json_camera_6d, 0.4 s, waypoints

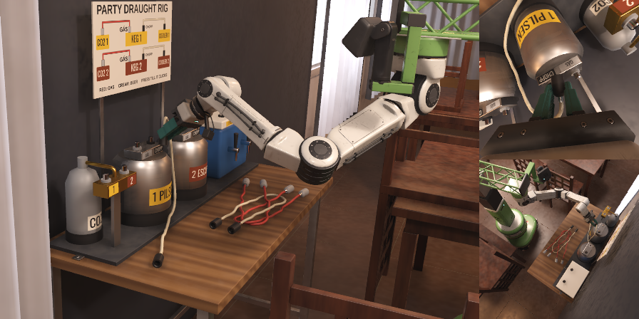R -211 -74 1631, -76 50 42, -51 -5 -86, 23. Camera 696, 6 -95 -29
{"arm": {"position": [-0.211, -0.074, 1.631], "rotation": [0.407, 0.865, -0.294, -0.513, -0.049, -0.857], "gripper": 0.023}}

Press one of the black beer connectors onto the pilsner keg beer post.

{"arm": {"position": [-0.235, -0.105, 1.674], "rotation": [0.466, 0.883, 0.055, -0.294, 0.213, -0.932], "gripper": 0.000}}
